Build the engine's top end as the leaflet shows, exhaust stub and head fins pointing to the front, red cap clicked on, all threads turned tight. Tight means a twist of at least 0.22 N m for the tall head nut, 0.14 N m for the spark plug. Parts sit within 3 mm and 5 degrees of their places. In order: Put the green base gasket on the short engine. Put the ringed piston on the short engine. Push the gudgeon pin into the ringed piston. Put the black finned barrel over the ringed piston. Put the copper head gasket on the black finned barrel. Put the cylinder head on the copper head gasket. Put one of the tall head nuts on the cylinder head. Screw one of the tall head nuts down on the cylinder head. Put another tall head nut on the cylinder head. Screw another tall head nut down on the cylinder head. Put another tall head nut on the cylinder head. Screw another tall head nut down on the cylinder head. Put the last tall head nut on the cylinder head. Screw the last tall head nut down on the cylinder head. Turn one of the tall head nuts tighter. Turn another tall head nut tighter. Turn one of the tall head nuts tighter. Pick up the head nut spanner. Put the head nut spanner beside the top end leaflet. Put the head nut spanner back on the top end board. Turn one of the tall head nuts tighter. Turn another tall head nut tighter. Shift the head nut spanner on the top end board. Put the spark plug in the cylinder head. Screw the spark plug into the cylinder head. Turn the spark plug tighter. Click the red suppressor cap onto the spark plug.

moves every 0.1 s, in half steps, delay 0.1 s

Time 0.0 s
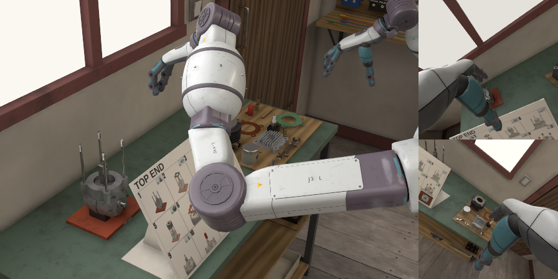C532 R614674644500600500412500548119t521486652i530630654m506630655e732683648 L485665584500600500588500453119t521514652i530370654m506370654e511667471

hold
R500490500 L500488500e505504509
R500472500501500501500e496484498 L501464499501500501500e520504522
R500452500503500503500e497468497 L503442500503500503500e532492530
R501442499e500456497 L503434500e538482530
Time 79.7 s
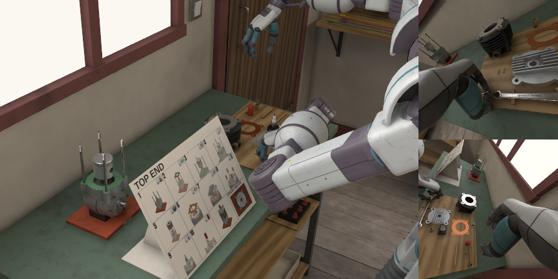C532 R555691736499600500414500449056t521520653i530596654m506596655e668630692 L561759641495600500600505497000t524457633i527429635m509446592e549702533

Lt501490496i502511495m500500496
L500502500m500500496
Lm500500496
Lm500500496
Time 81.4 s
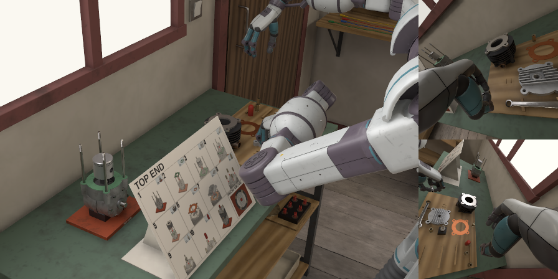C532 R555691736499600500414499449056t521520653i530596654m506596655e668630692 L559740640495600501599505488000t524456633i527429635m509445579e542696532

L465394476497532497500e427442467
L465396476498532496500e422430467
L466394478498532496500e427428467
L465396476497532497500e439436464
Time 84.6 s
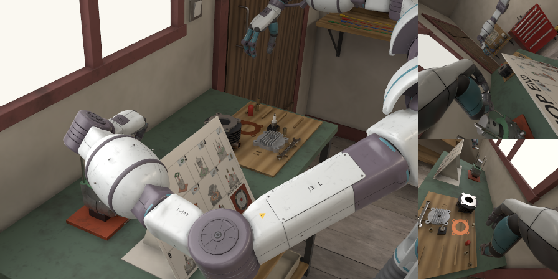C532 R555691736499600500414500449056t521520653i530596654m506596655e668630692 L453694561499587549453543423000t524457633i527429636m509444578e511668433

L493564496503508508500e505522515
L500564500503504508500
L503562503505502510500
L503560503506500511500
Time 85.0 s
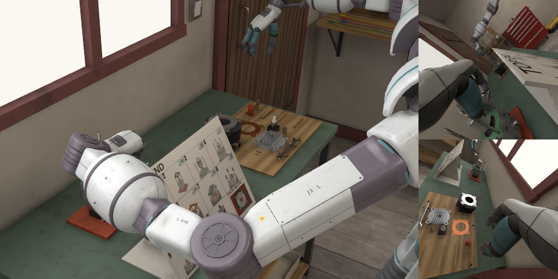C532 R555691736499600500414500449056t521520653i530596654m506596655e668630692 L451710560497585552445542428000t524457633i527429636m509444578e513673437

L503560503506500511500
L503556503506500508500
L503540503505500507500e510518501
L503522503t501491497
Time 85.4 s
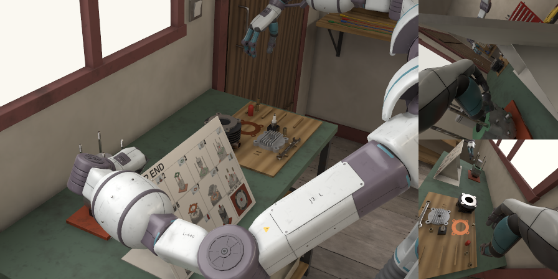C532 R555691736499600500414500449056t521520653i530596654m506596655e668630692 L451722561492583556442542430000t524457633i527429636m509444578e516680438

L500506500
hold
hold
hold
hold
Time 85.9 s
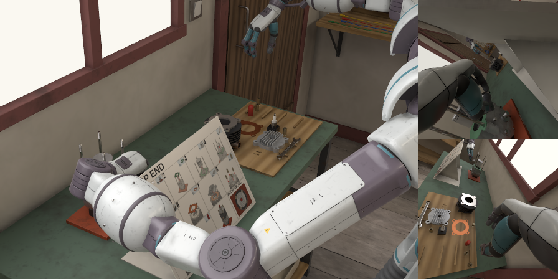C532 R555691736499600500414500449056t521520653i530596654m506596655e668630692 L451723561491582556441541430000t524457633i527429636m509444578e517681438

L497500503
L493500505
L489500506
L489500506
L489500506
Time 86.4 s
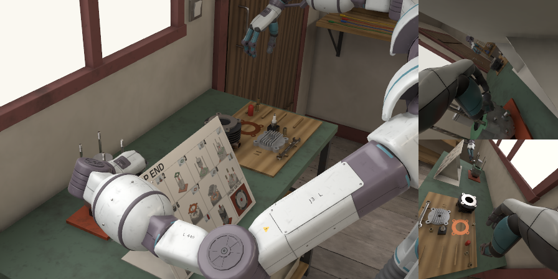C532 R555691736499600500414500449056t521520653i530596654m506596655e668630692 L450723561491582556441541430000t524457633i527429636m509444578e516681439

L490500505
L490500505
L490500505501500501500
L490500505
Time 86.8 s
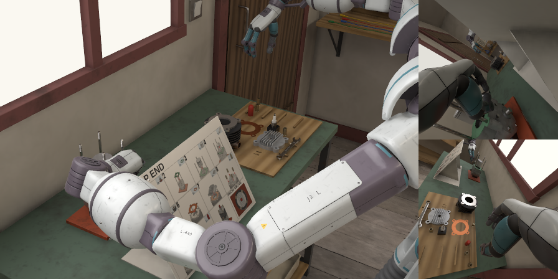C532 R555691736499600500414500449056t521520653i530596654m506596655e668630692 L448724563491582556441541430000t524457633i527429636m509444578e515681442

L490500505
L493500505
L495500503
L496500502
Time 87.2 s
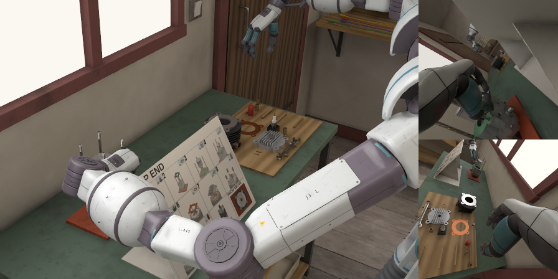C532 R555691736499600500414500449056t521520653i530596654m506596655e668630692 L446723564491582557441541431000t524457633i527429636m509444578e515681444

L495500503
L495500503
L495500503
L495500503
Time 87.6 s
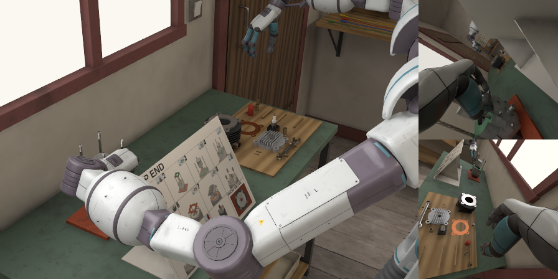C532 R555691736499600500414500449056t521520653i530596654m506596655e668630692 L445724564491582557441541431000t524457633i527429636m509444578e514681445

L496500504
L500500500
L501498499
hold
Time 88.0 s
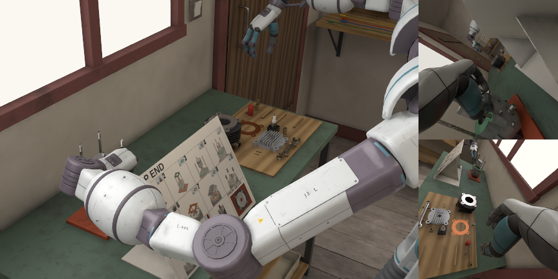C532 R555691736499600500414500449056t521520653i530596654m506596655e668630692 L444724565491582557441541431000t525457633i527430635m509444578e514681446

hold
hold
Lt501492497i503512492
hold
L500500500498500496500
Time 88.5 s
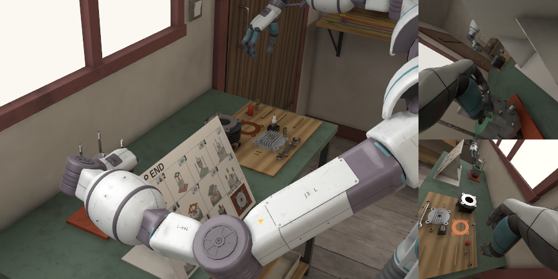C532 R555691736499600500414500449056t521520653i530596654m506596655e668630692 L444724564491582557441541430000t525457633i527430635m509444578e514681446

L500502500494500492500
L499502501489500488500
L499500501486498485500
L499494501485498481500
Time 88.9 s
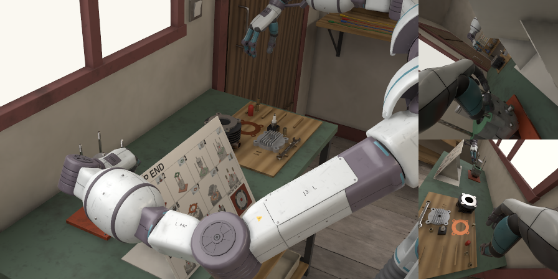C532 R555691736499600500414500449056t521520653i530596654m506596655e668630692 L445724564495584554444542429000t525457633i529430635m509444578e513680448

L499492501483500477500
L499490501483500474500
L499492501483500474500
L499492501483500474500
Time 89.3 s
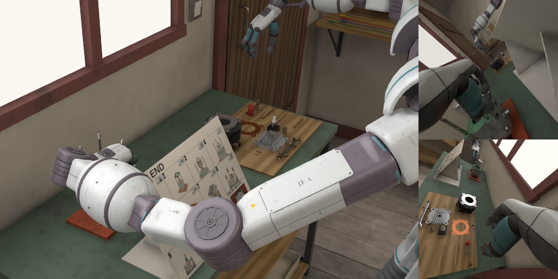C532 R555691736499600500414500449056t521520653i530596654m506596655e668630692 L445723564509589544451542424000t526457633i529430635m509444578e509675454

L497490503483500474500
L496490502483500474500
L496494502486500474500
L496498502490500481500
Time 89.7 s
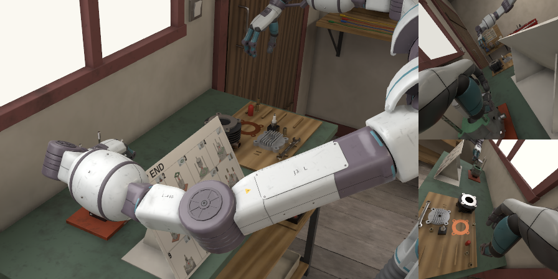C532 R556690736499600500414500449056t521520653i530596654m506596655e668630692 L446720564525591534459542419000t525457633i529430635m509444578e506671462

L499500501
hold
hold
hold
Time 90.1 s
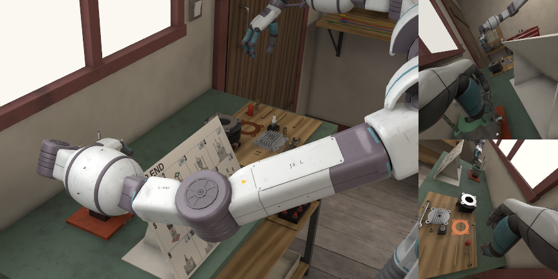C532 R555691736499600500414500449056t521520653i530596654m506596655e668630692 L445720564532590531463542417000t525457633i529430635m509444578e505670466

hold
L499500501
hold
hold
hold
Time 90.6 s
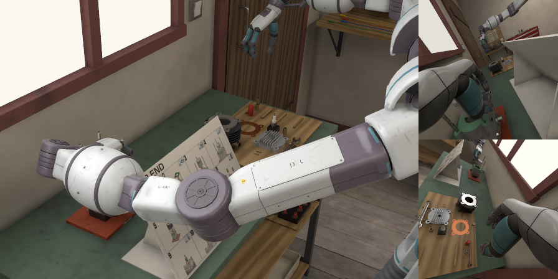C532 R555691736499600500414500449056t521520653i530596654m506596655e668630692 L445720564532590530463542417000t525457633i529430635m509444578e505669467

hold
L497500500
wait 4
L499502501
hold
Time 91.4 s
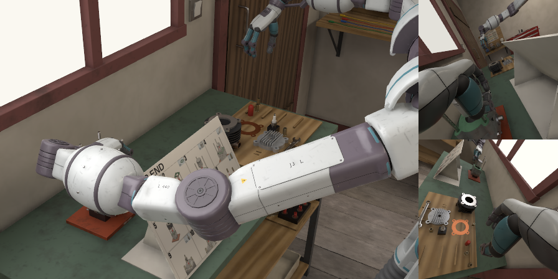C532 R555691736499600500414500449056t521520653i530596654m506596655e668630692 L445720564532590530462542417000t525457633i529430635m509444578e505669467

hold
L500500500
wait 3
Lt502491497
L499500501
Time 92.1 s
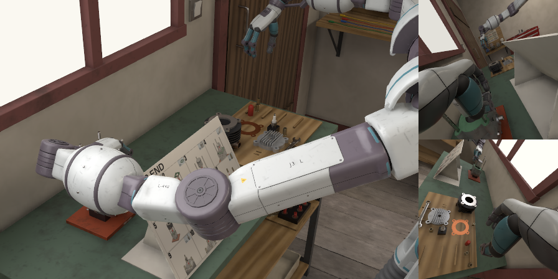C532 R555691736499600500414500449056t521520653i530596654m506596655e668630692 L445720564532590531463542417000t525457633i529430635m509444578e505669468

hold
hold
hold
L499500499
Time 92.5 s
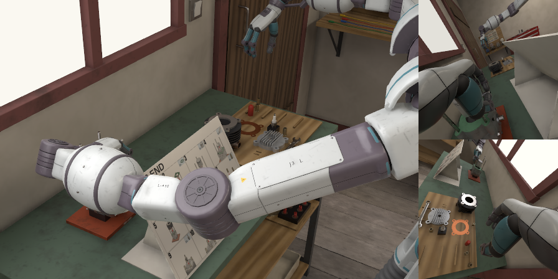C532 R555691736499600500414500449056t521520653i530596654m506596655e668630692 L445720564532590531463542417000t526457633i529430635m509444578e505669468

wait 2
L499502501
hold
L500500500
hold
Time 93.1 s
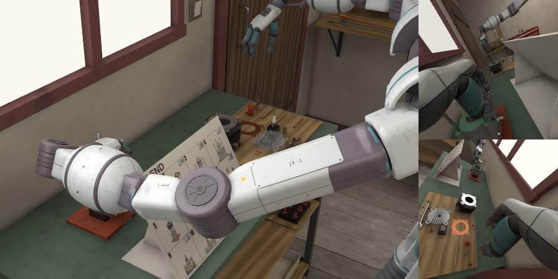C532 R555691736499600500414500449056t521520653i530596654m506596655e668630692 L444720565532590531463542417000t526457633i529430635m509444578e505669469

hold
hold
L499500501
hold
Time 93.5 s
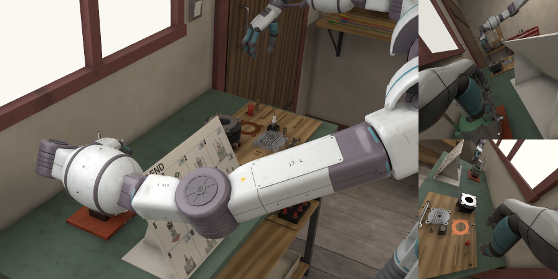C532 R555691736499600500414500449056t521520653i530596654m506596655e668630692 L444720564532590531463542417000t526457633i529430635m509444578e505669468

L497500500
L497500500
hold
hold
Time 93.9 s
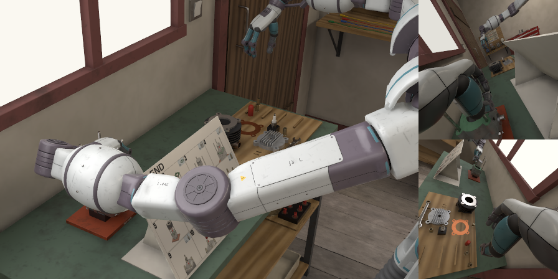C532 R555691736499600500414500449056t521520653i530596654m506596655e668630692 L444720565532590531463542417000t526457633i529430635m509444578e504669469

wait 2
Lt501495498i500507496
Lt500499500i500501500
Lt500501500i500499500
hold
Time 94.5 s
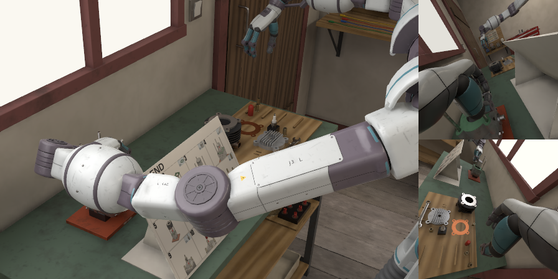C532 R555691736499600500414500449056t521520653i530596654m506596655e668630692 L444720565532590531463542417001t526458634i529430635m509444578e504669469

Lt500501500i500499500
Lt500502500i500498500
Lt500505500i500496500
Lt500504500i500496500
Lt500502500
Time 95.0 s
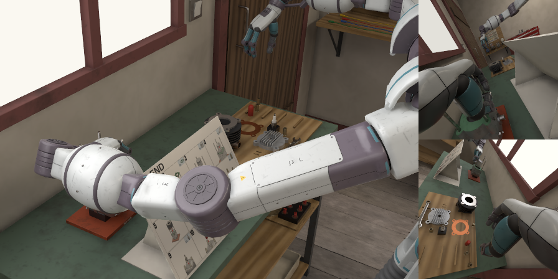C532 R555691736499600500414500449056t521520653i530596654m506596655e668630692 L444720565532590531463542417004t526460634i529427635m509444578e504669469

hold
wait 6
L501502499
L510502495
L516500491i500498500m500501503
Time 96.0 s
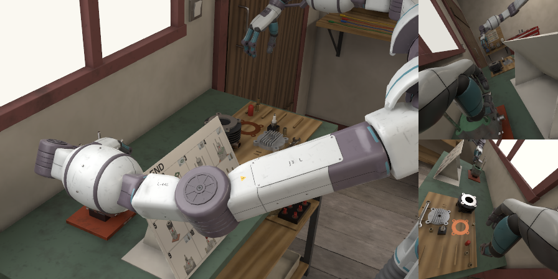C532 R555691736499600500414500449056t521520653i530596654m506596655e668630692 L444720565532590531463542417007t526462634i529425635m509444578e504669469

L520500486501500501500t499500500i499498500m500501506
L519500488506500505500i498498500m500501505
L515500489511500512500m500500507
L510498492514502518500t499499500m500500507
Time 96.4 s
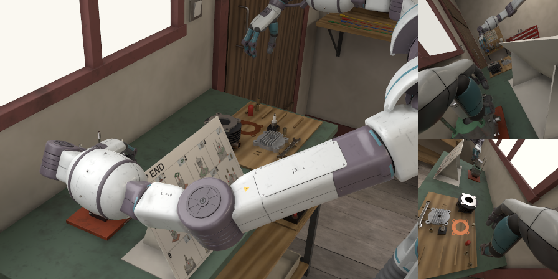C532 R555691736499600500414499449056t521520653i530596654m506596655e668630692 L448720562530590532461542418008t525462634i527423635m509445583e506671462

L504496493520502523500m500500507
L507496493523502529500m500501505
L508496491524500530500m500501503e524524441
L508494491524500530500e525522445
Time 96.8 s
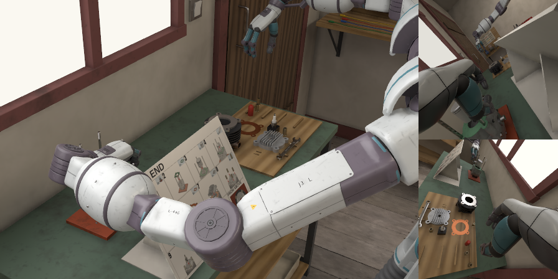C532 R555691736499600500414499449056t521520653i530596654m506596655e668630692 L449719561513589544452544424007t524461634i527422635m509446591e510676452

L505494491524500530500e527524452
L505498491524502530500e530530457
L505498491524502530500e530532460
L507500493524502530500e532532464
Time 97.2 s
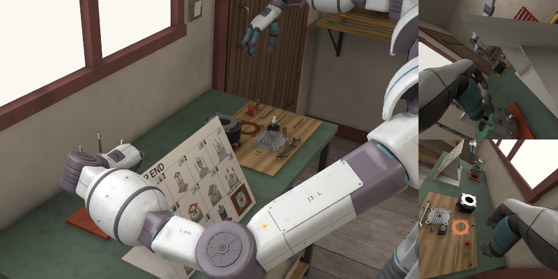C532 R555691736499600500414500449056t521520653i530596654m506596655e668630692 L449718560495581558441544432006t524461634i527422635m509446592e515681442

L507498493523500529500
L505498491521500527500
L505500494517502520500
L503500497512502514500
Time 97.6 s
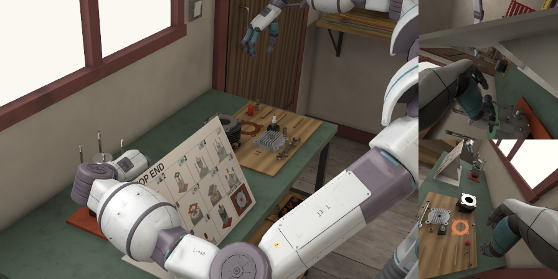C532 R555691736499600500414499449056t521520653i530596654m506596655e668630692 L450717559480569570432541439006t524461634i527422635m509446592e522687435

hold
L499502501501500501500
hold
L500500500
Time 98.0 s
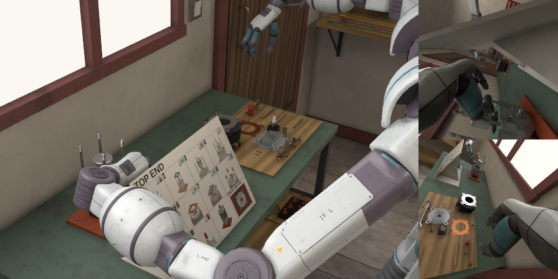C532 R555691736499600500414500449056t521520653i530596654m506596655e668630692 L450717559477565572430540441006t524461634i527422635m509446592e524689434

Lt502499500i499498501m500500501
Lt524488503i498479509m499500514
Lt549468496i500447510m497475549
Lt557447481i503416491m496415559
Lt537435464i511424477m498376526
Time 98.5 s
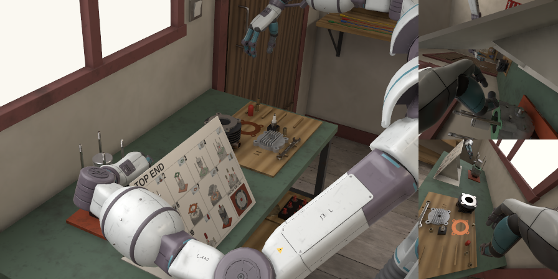C532 R555691736499600500414500449056t521520653i530596654m506596655e668630692 L450717559477565572430540441007t547451637i525401645m508445611e524689434

Lt502437458i511453475m500388484
Lt488459471i509485488
Lt492483486i503498499m501483487
Lt499503502i495521519m500514512
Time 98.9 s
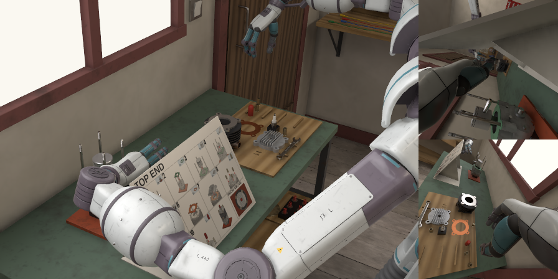C532 R555691736499600500414500449056t521520653i530596654m506596655e668630692 L450717559477565572430540441037t580378594i536325622m506316631e524689434

Lt496524515i488559534m499570528
Lt482541518i489595531m501618497
Lt466553508i495591514m503611456
Lt460549494i500557500m503564439
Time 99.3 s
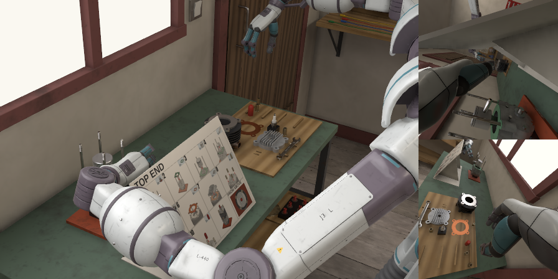C532 R555691736499600500414500449056t521520653i530596654m506596655e668630692 L450717559477565572430540441000t571395607i526378655m505382655e524689434

Lt471534492m502518460
Lt484517494i500505499m501501487
Lt494503496i500503499m500500496
L500502500t498501497
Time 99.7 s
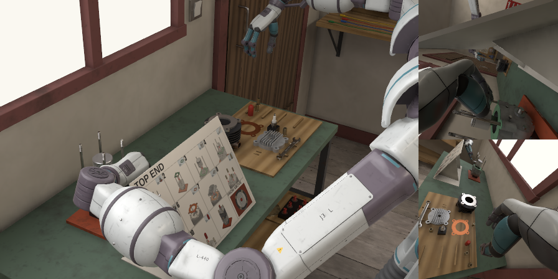C532 R555691736499600500414500449056t521520653i530596654m506596655e668630692 L450717559477565572430540441000t533444603i525434656m508445594e524689434

L499504499t498501498i500505499
L497508497i501504499
L496510496
L496508499
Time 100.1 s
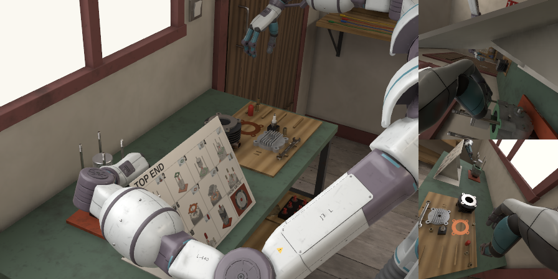C532 R555691736499600500414500449056t521520653i530596654m506596655e668630692 L449717559477565572430540441000t530445600i526439654m508445593e524690434

L497504500
hold
hold
hold
L499500501501498501500
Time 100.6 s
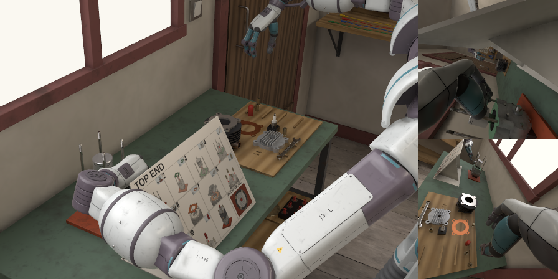C532 R555691736499600500414500449056t521520653i530596654m506596655e668630692 L449719559477565572430540441000t530446600i526440654m508445593e524690435

L496498504
L495498506
L493496505
L495498503
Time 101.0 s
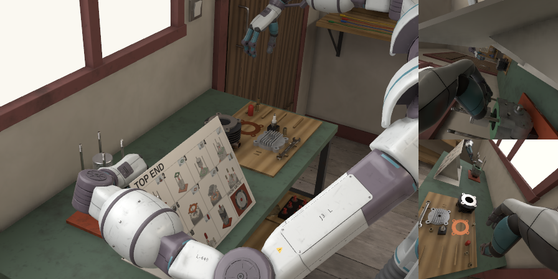C532 R555691736499600500414500449056t521520653i530596654m506596655e668630692 L448718559476565572430540441000t530446600i526440654m508445593e524690435

L495498503
L495496503
L495496503
L495496503
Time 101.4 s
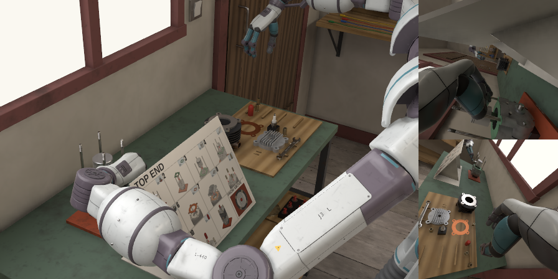C532 R555691736499600500414500449056t521520653i530596654m506596655e668630692 L447717560476565572430540441000t530446600i526439654m508445593e523690436

L495498503
L492498503
L490498505
L489498506e490490508
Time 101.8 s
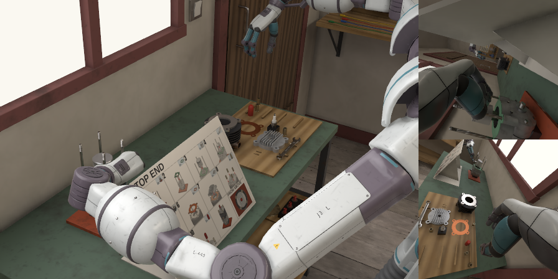C532 R555691736499600500414500449056t521520653i530596654m506596655e668630692 L445717561476565572430540441000t530446600i526439654m508445593e523689438

L490498508
L490498505
L492500506
L493500505
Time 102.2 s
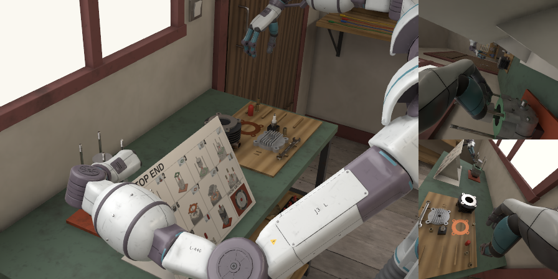C532 R555691736499600500414500449056t521520653i530596654m506596655e668630692 L443717562476565572430540441000t530446600i526440654m508445593e521688439

hold
hold
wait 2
L497500500
L495500503
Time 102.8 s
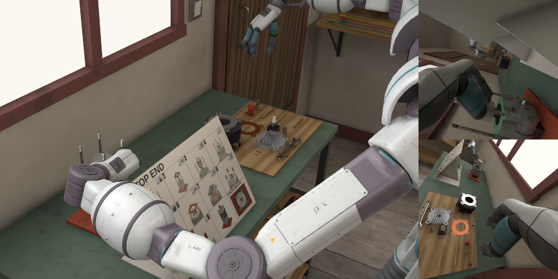C532 R555691736499600500414500449056t521520653i530596654m506596655e668630692 L443717562476565572430540441000t530446600i526440654m508445593e521688440

L490500505
L490500505
L493500505499500499500
L493500505
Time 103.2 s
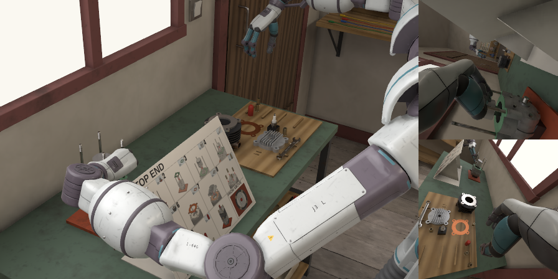C532 R555691736499600500414500449056t521520653i530596654m506596655e668630692 L441717563476565572430540441000t530446600i526440654m508445593e520688442

L493500505
L492500506
L492498506
L490498505
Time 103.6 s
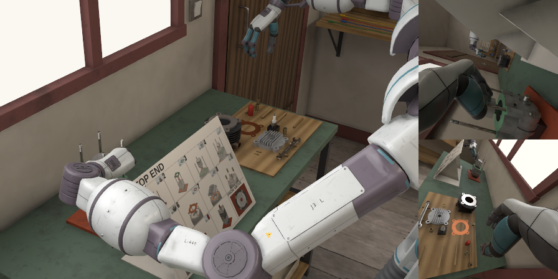C532 R555691736499600500414500449056t521520653i530596654m506596655e668630692 L440717564477565572430541441000t530446600i526440654m508445593e519687444

L500500500
hold
hold
hold
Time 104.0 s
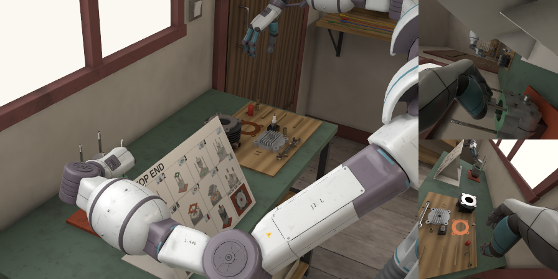C532 R555691736499600500414500449056t521520653i530596654m506596655e668630692 L440717564477565572430540441000t530446600i526440654m508445593e519687444

hold
hold
L500500500500500503500
L501500499499498507500
L501500499498496509500t500499500
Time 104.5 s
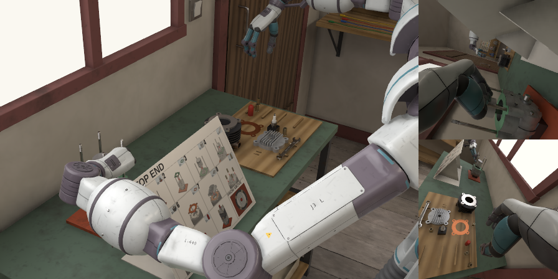C532 R555691736499600500414500449056t521520653i530596654m506596655e668630692 L439717564475565572430539440000t530446600i526440654m508445593e519687444

L503500500499496507500
L504500501499496507500
L503500500499496507500
L501500499499496507500
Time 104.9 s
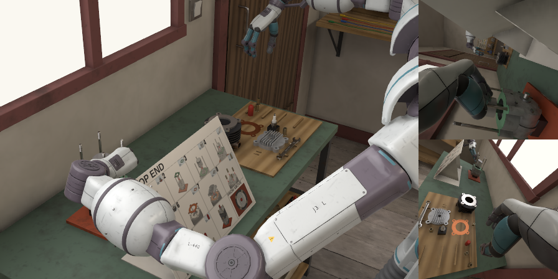C532 R555691736499600500414500449056t521520653i530596654m506596655e668630692 L440716564469564570430534438000t530445600i526440654m508445593e520688441

L503502500499496507500
L503500500499496507500
L503500500499496507500
L503500500498496509500
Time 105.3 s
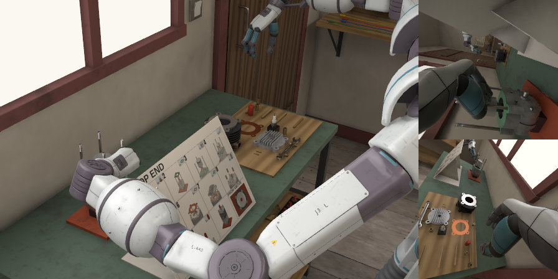C532 R555691736499600500414500449056t521520653i530596654m506596655e668630692 L440716564464563569430530435000t530445600i526440654m508445593e521688439

L504500501498496509500
L503500500500496508500
L503502500500496506500
L500502500499498504500
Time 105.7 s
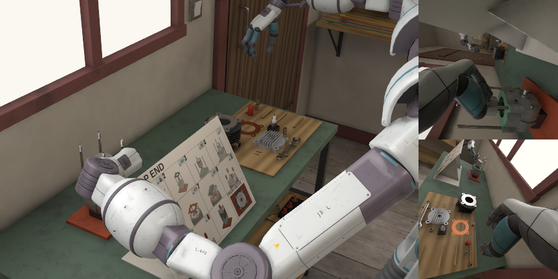C532 R555691736499600500414500449056t521520653i530596654m506596655e668630692 L440717564459562567430526433000t530445600i526439654m508445593e523689436

hold
hold
hold
hold
L497498503
